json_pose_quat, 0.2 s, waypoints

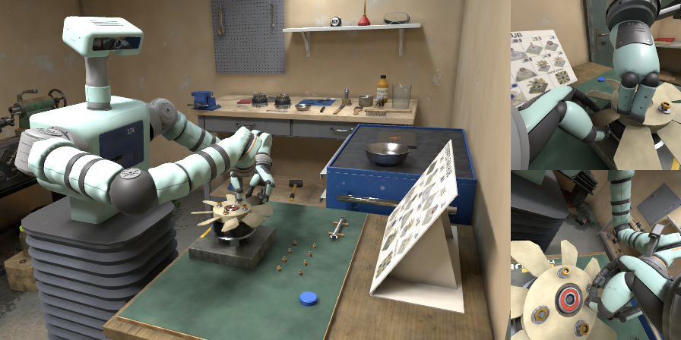R 433 40 140, 1 -1 -100, -49 87 -1, 0, tips 14 30 90, 16 48 92, 5 36 59. L 463 76 120, -25 -59 -76, -92 40 0, 19, tips 13 -18 104, 13 -62 105, 5 -37 58. Base. Camera 885 -912 583, -37 87 -32, 93 37 -4
{"right": {"position": [0.433, 0.040, 0.140], "rotation": [0.002, -0.255, 0.967, -0.006], "gripper": 0.000, "thumb": [0.014, 0.030, 0.090], "index": [0.016, 0.048, 0.092], "middle": [0.005, 0.036, 0.059]}, "left": {"position": [0.463, 0.076, 0.120], "rotation": [0.287, 0.515, -0.785, 0.190], "gripper": 0.019, "thumb": [0.013, -0.018, 0.104], "index": [0.013, -0.062, 0.105], "middle": [0.005, -0.037, 0.058]}, "base": [0.000, 0.000, 0.000]}

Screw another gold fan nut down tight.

{"right": {"position": [0.433, 0.037, 0.139], "rotation": [0.001, 0.120, 0.993, -0.005], "thumb": [0.015, 0.035, 0.088], "index": [0.017, 0.041, 0.089], "middle": [0.005, 0.036, 0.055]}, "left": {"position": [0.463, 0.075, 0.120], "rotation": [0.286, 0.515, -0.786, 0.186], "gripper": 0.017, "thumb": [0.012, -0.018, 0.105], "index": [0.013, -0.058, 0.105], "middle": [0.005, -0.037, 0.059]}}
